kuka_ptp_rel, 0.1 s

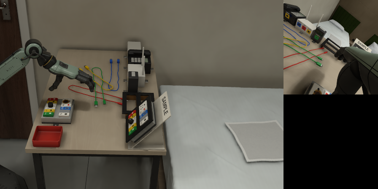R joints -52 1 123 -12 -82 17, 404 374 108, 7 8 -99, 84 53 10, 115, tips 20 -37 132, 28 148 133, 6 149 134, -16 150 129. Torso joints 618. Base. Camera 1308 -698 1013, -38 74 -55, 87 49 6

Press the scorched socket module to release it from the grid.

PTP_REL {A1 -0.04, A2 0.29, A3 -0.20, A4 0.16, A5 -1.24, A6 -0.25}
